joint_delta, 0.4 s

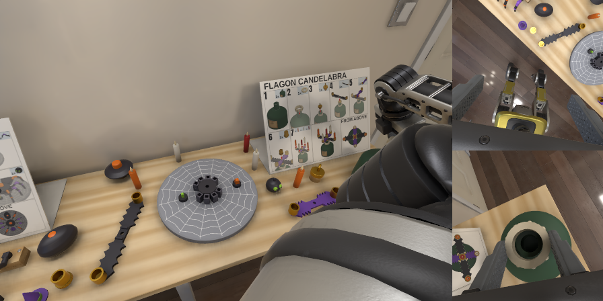R joints 103 128 -105 95 -132 91 -79, 48 -724 949, -35 -42 -84, -75 66 -2, 53. L joints 151 12 -122 72 -31 99 -132, 399 64 1299, 0 0 -100, 0 -100 0, 110. Torso joints 437. Base. Head -48 41. Camera 96 -63 1319, 50 -56 -66, -74 -67 0

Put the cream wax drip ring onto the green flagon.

R500500493496500492501494 B500500500
